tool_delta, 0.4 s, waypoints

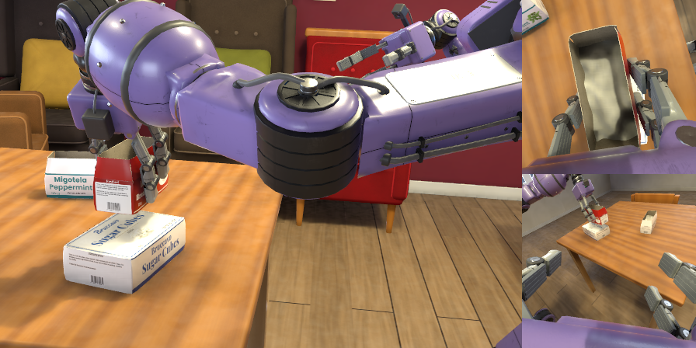R 218 142 1210, -77 33 -55, -43 36 82, 128. L -183 268 839, 9 91 41, 98 0 -20, 64. Camera 398, 1 29 96, 100 -4 0

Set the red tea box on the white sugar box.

R500500500500500500501 L468507490494499513490
